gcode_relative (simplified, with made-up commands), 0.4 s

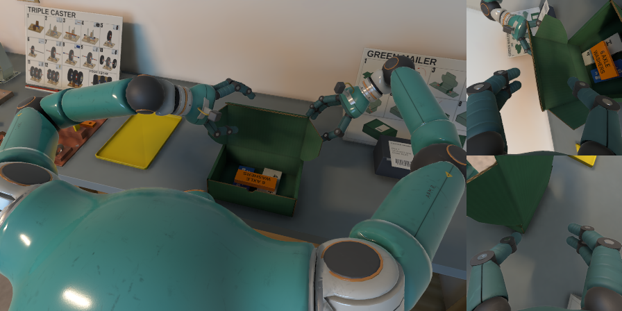R 584 -185 1015, -13 64 -76, 90 40 19, 73, tips 0 -46 146, 12 45 147, -12 45 146. L 442 8 1117, 62 -64 -45, -42 22 -88, 76, tips 0 47 145, 12 -46 146, -12 -46 146. Base. Camera -156 -138 1551, 71 19 -68, 27 -96 2

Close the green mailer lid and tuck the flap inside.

T1 G91 G1 X-23.5 Y-6.4 Z28.0 A1.4 B-8.2 C10.7 S74.6
T2 G91 G1 X2.2 Y45.1 Z11.6 A4.8 B10.2 C-10.1 S75.0
